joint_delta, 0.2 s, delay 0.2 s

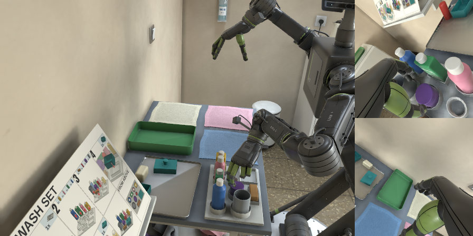R joints 121 14 -83 101 -94 96 -94, 426 27 437, 0 0 -100, 100 0 0, 96, tips 15 -12 123, 21 106 124, 4 106 125, -13 107 122, -28 104 102. L joints 55 64 -84 133 29 -108 122, 359 329 97, 1 9 -100, -55 -83 -8, 58, tips 15 -10 125, 23 -83 125, 7 -84 126, -10 -40 66, -21 -39 60. Torso joints 463. Base. Camera 422 1255 818, 15 -87 -47, -99 -17 1

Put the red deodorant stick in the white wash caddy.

L579521535541582454453499t500500500i500500500m500500500r500500500l500500500 B500500500
